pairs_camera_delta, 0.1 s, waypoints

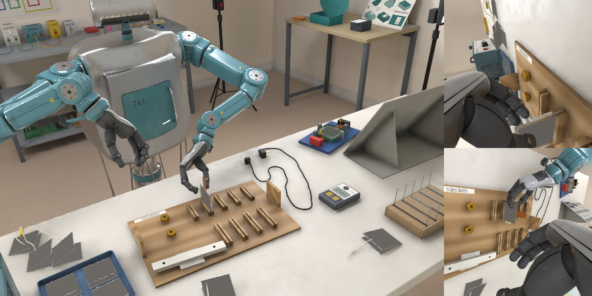R -231 34 995, 34 91 -23, 65 -5 76, 40, tips 15 20 124, 24 75 125, 6 75 125. L -67 120 1221, 39 85 -36, 89 -26 36, 22, tips 15 -29 124, 24 -65 126, 6 -66 125. Base. Camera 785, -6 -86 -50

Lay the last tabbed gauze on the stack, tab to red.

R: position x=+0 y=+0 z=+0 rotation rx=+0.0 ry=-0.5 rz=+0.1 grip=+1 thumb thumb_x=+0 thumb_y=+0 thumb_z=+0 index index_x=+0 index_y=-1 index_z=+0 middle middle_x=+0 middle_y=-1 middle_z=+0 | L: position x=+0 y=-1 z=+0 rotation rx=+0.1 ry=-0.1 rz=+0.1 grip=-14 thumb thumb_x=+0 thumb_y=-7 thumb_z=+0 index index_x=-1 index_y=+8 index_z=-1 middle middle_x=+0 middle_y=+8 middle_z=+0 | base forward=+0 left=+0 turn_left=+0.0
